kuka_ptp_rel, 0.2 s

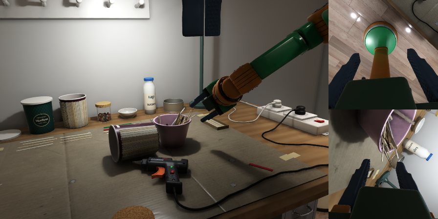R joints 30 91 -66 114 7 -60 0, 378 -483 874, 58 -60 -55, 62 -11 78, 44. L joints 141 -7 -97 68 -39 98 -105, 273 -56 1102, 0 0 -100, 0 -100 0, 80. Torso joints 764. Camera 216 207 1089, 36 -89 -28, -93 -36 -3

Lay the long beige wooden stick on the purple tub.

R: PTP_REL {A1 -0.02, A2 -2.75, A3 0.13, A4 -5.21, A5 -0.91, A6 2.32, A7 -1.01}
R: GRIP(14.9)
L: PTP_REL {A1 -0.04, A2 -0.08, A3 -0.02, A4 -0.13, A5 -0.02, A6 0.03, A7 -0.05}
